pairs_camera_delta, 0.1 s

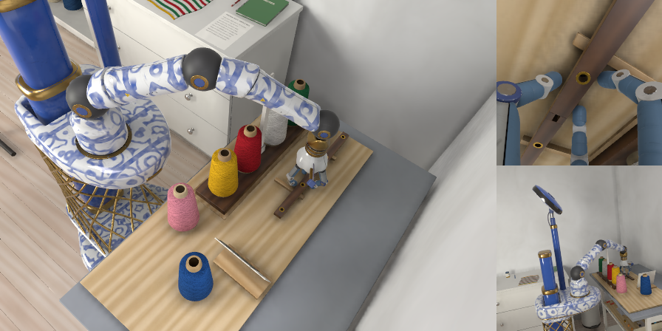R 170 42 1160, -8 57 82, -78 -54 30, 46, tips 0 -30 147, 27 16 147, -27 16 147. Base. Camera 1794, 8 -57 -82

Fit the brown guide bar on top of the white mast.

position x=+0 y=+0 z=+0 grip=-25 thumb thumb_x=+0 thumb_y=+15 thumb_z=+0 index index_x=-5 index_y=-2 index_z=+0 middle middle_x=+4 middle_y=-3 middle_z=+0 | base forward=+0 left=+0 turn_left=+0.0
